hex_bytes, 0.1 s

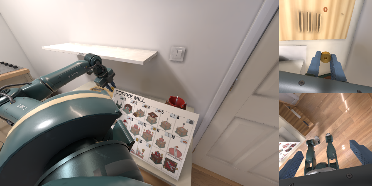R 382 139 -12, 0 100 0, 54 0 -84, 110. L -172 335 547, 22 92 33, 50 -40 77, 22. Base. Head 57 34. Camera 557, 0 56 83, 100 0 0

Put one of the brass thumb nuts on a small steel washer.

80080080080080080000071988F76A7577F27F4FFF800800800800800
